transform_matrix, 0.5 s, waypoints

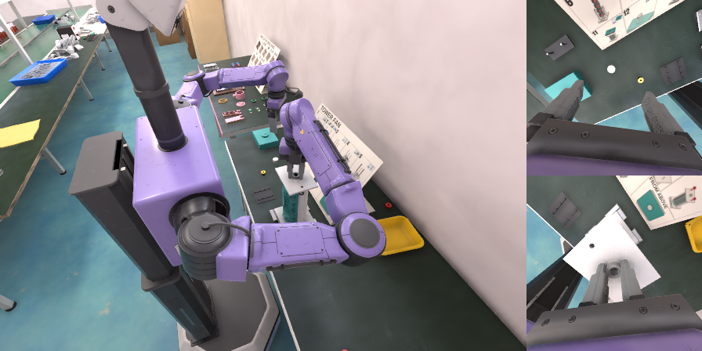R 367 1 251, 0 0 -100, 85 -52 0, 23. L 438 342 222, 0 0 -100, -66 -75 0, 94. Base. Camera 113 -530 812, 19 70 -69, 94 -33 -7
right matrix: 0.521 0.854 -0.001 0.367 0.854 -0.521 -0.001 0.001 -0.002 0.000 -1.000 0.251; gripper: 0.023
left matrix: 0.751 -0.660 -0.002 0.438 -0.660 -0.751 -0.004 0.342 0.001 0.004 -1.000 0.222; gripper: 0.094
base: 0.000 0.000 0.000

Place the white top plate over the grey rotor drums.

right matrix: 0.520 0.854 -0.001 0.368 0.854 -0.520 0.000 0.001 -0.001 -0.001 -1.000 0.240; gripper: 0.000
left matrix: 0.751 -0.660 -0.002 0.438 -0.660 -0.751 -0.003 0.342 0.001 0.004 -1.000 0.222
